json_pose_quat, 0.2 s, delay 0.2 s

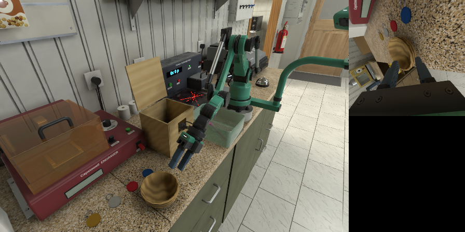R 492 21 78, 68 -14 -72, -71 14 -69, 34. Camera 777 263 469, -65 -56 -52, -63 78 -4
{"arm": {"position": [0.492, 0.021, 0.078], "rotation": [0.237, -0.588, 0.717, -0.290], "gripper": 0.034}}

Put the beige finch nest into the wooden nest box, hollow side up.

{"arm": {"position": [0.498, 0.020, 0.063], "rotation": [0.236, -0.588, 0.718, -0.289]}}
